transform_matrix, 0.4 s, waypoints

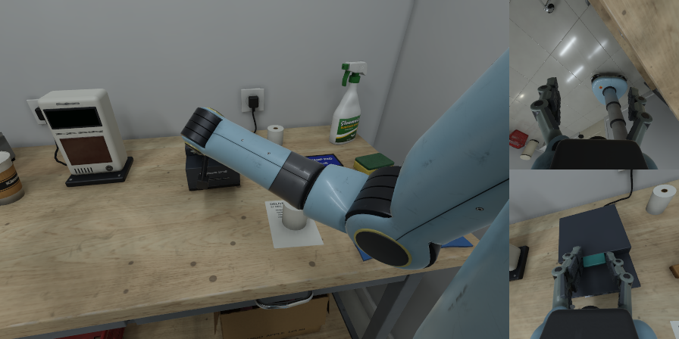R 564 -495 101, 57 -59 -58, -78 -61 -14, 40. L 613 242 227, 0 0 -100, 0 -100 0, 104. Camera 121 -71 428, 48 -68 -55, -81 -58 0
right matrix: 0.270 -0.776 0.571 0.564 -0.529 -0.615 -0.585 -0.495 0.805 -0.144 -0.576 0.101; gripper: 0.040
left matrix: 1.000 0.000 0.000 0.613 0.000 -1.000 0.000 0.242 0.000 0.000 -1.000 0.227; gripper: 0.104

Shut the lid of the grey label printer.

right matrix: 0.274 -0.783 0.559 0.564 -0.537 -0.607 -0.586 -0.495 0.798 -0.140 -0.586 0.088; gripper: 0.031
left matrix: 1.000 0.000 -0.001 0.614 0.000 -1.000 0.001 0.241 -0.001 -0.001 -1.000 0.227
